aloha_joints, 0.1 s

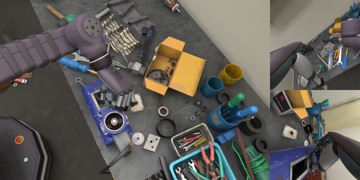R joints -29 57 -18 61 -54 86 66, 698 -205 104, -39 -42 -82, 68 -73 5, 3, tips 15 28 121, 16 58 124, 7 35 80, -9 32 70, -22 32 63. L joints -21 11 6 81 -36 63 29, 611 175 333, 0 0 -100, -100 0 0, 114, tips 15 24 137, 21 -109 141, 4 -109 140, -13 -110 136, -28 -111 118. Torso joints 277. Camera 622 -391 690, 26 33 -91, 87 -49 7
[-0.359, 0.194, 0.104, 1.421, -0.633, 1.105, 0.506, 1.00, 0.015, 0.024, 0.137, 0.021, -0.109, 0.141, 0.004, -0.109, 0.140, -0.013, -0.110, 0.136, -0.028, -0.111, 0.118, -0.499, 0.992, -0.317, 1.066, -0.945, 1.504, 1.152, 0.03, 0.015, 0.028, 0.121, 0.016, 0.058, 0.124, 0.007, 0.035, 0.080, -0.009, 0.032, 0.070, -0.022, 0.032, 0.063, 0.277]

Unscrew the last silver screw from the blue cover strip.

[-0.359, 0.194, 0.105, 1.420, -0.632, 1.106, 0.506, 1.00, 0.015, 0.024, 0.137, 0.021, -0.109, 0.141, 0.004, -0.109, 0.140, -0.013, -0.110, 0.136, -0.028, -0.111, 0.118, -0.499, 0.997, -0.317, 1.066, -0.940, 1.513, 1.158, 0.00, 0.016, 0.030, 0.120, 0.017, 0.052, 0.121, 0.007, 0.035, 0.078, -0.009, 0.032, 0.068, -0.022, 0.032, 0.062, 0.277]
